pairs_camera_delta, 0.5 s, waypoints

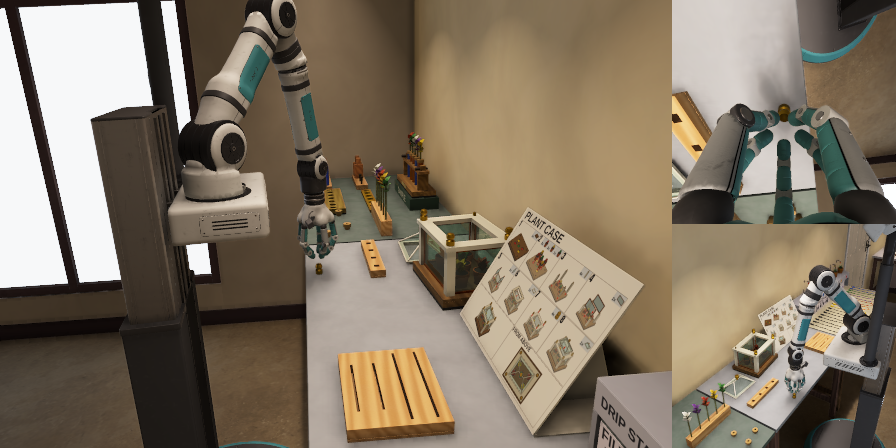R -53 81 1499, 5 95 31, -48 -25 84, 28, tips 0 -22 147, 21 -7 147, 13 18 146, -13 18 147, -21 -7 146. Base. Camera 1430, -5 -95 -31

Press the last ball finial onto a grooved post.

position x=+2 y=+33 z=+11 rotation rx=+0.3 ry=-0.2 rz=+0.6 grip=+1 thumb thumb_x=+0 thumb_y=+0 thumb_z=+0 index index_x=+0 index_y=+0 index_z=+0 middle middle_x=+0 middle_y=+0 middle_z=+0 ring ring_x=+0 ring_y=+0 ring_z=+0 little little_x=+0 little_y=+0 little_z=+0 | base forward=+0 left=+0 turn_left=+0.0
